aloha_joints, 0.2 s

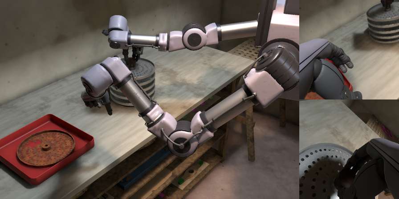R joints 73 -18 19 -38 -110 114, 661 -180 198, 0 1 -100, -24 -97 -1, 34, tips 15 21 124, 23 70 126, 5 70 125, -12 43 56, -28 40 51. L joints 40 16 97 51 -106 -9, 583 242 211, -15 -25 -96, -81 58 -2, 49, tips 15 -15 124, 23 -79 125, 5 -78 125, -11 -40 66, -27 -37 59. Torso joints 459. Base. Camera 79 1136 866, 30 -80 -52, -94 -35 -1
[0.702, 0.273, 1.695, 0.897, -1.855, -0.149, 0.51, 0.015, -0.015, 0.124, 0.023, -0.079, 0.125, 0.005, -0.078, 0.125, -0.011, -0.040, 0.066, -0.027, -0.037, 0.059, 1.277, -0.311, 0.330, -0.667, -1.923, 1.990, 0.35, 0.015, 0.021, 0.124, 0.023, 0.070, 0.126, 0.005, 0.070, 0.125, -0.012, 0.043, 0.056, -0.028, 0.040, 0.051, 0.459, 0.000, 0.000, 0.000]

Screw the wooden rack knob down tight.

[0.702, 0.273, 1.694, 0.897, -1.855, -0.149, 0.51, 0.015, -0.015, 0.124, 0.023, -0.079, 0.126, 0.005, -0.078, 0.125, -0.011, -0.040, 0.066, -0.027, -0.038, 0.059, 1.237, -0.314, 0.409, -0.701, -1.930, 1.922, 0.21, 0.015, 0.023, 0.124, 0.023, 0.069, 0.126, 0.005, 0.069, 0.125, -0.012, 0.043, 0.056, -0.027, 0.039, 0.051, 0.459, 0.000, 0.000, 0.000]
